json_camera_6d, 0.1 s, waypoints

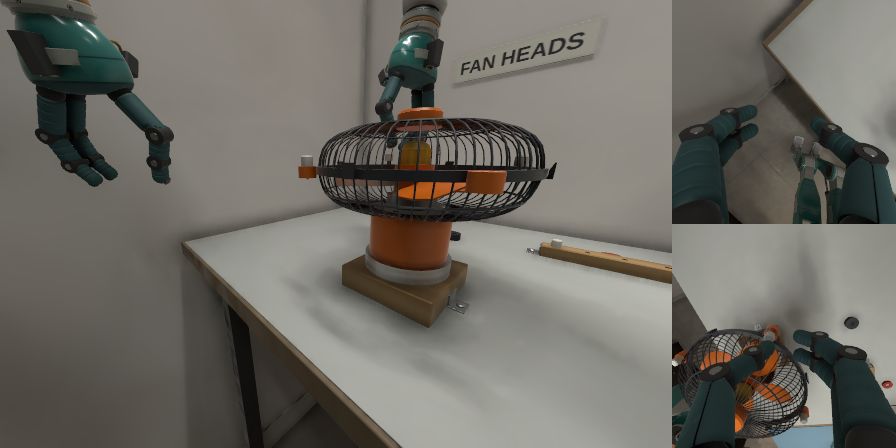R 111 -143 383, -11 97 22, 85 -1 52, 20, tips 0 -19 145, 12 18 147, -12 18 146. L -266 -68 288, -3 85 53, 100 2 2, 58, tips 0 38 146, 12 -37 147, -12 -37 146. Base. Head 15 16. Camera 163, 0 -96 -27
{"right": {"position": [0.111, -0.143, 0.383], "rotation": [-0.506, -0.244, 0.827, 0.855, -0.014, 0.519], "gripper": 0.020, "thumb": [0.000, -0.019, 0.145], "index": [0.012, 0.018, 0.147], "middle": [-0.012, 0.018, 0.146]}, "left": {"position": [-0.266, -0.068, 0.288], "rotation": [-0.008, -0.528, 0.850, 1.000, 0.018, 0.020], "gripper": 0.058, "thumb": [0.000, 0.038, 0.146], "index": [0.012, -0.037, 0.147], "middle": [-0.012, -0.037, 0.146]}, "base": [0.000, 0.000, 0.000], "head": [0.262, 0.278]}

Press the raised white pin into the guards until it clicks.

{"right": {"position": [0.111, -0.139, 0.385], "rotation": [-0.506, -0.244, 0.827, 0.855, -0.014, 0.519], "gripper": 0.020, "thumb": [0.000, -0.019, 0.145], "index": [0.012, 0.018, 0.147], "middle": [-0.012, 0.018, 0.147]}, "left": {"position": [-0.266, -0.068, 0.288], "rotation": [-0.009, -0.527, 0.850, 1.000, 0.019, 0.022], "gripper": 0.059, "thumb": [0.000, 0.038, 0.145], "index": [0.012, -0.037, 0.147], "middle": [-0.012, -0.037, 0.146]}, "base": [0.000, 0.000, 0.000], "head": [0.258, 0.278]}
